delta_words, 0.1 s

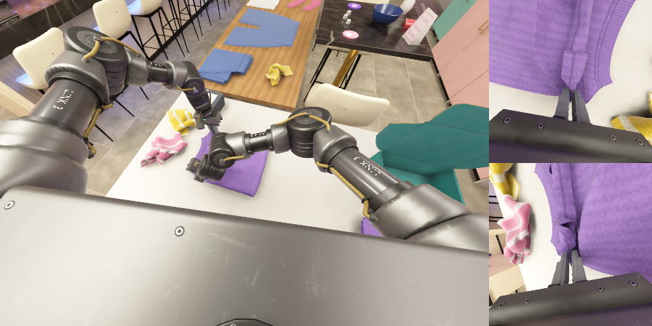R -198 628 293, -46 83 32, 82 53 -21, 7. L -142 626 501, 17 99 -5, -94 17 30, 7. Base. Head 8 62. Camera 662, 0 88 47, 100 0 0

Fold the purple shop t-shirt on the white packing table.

R right 0 close 1 L right 1 down 1 away 1 close 1 B500500500
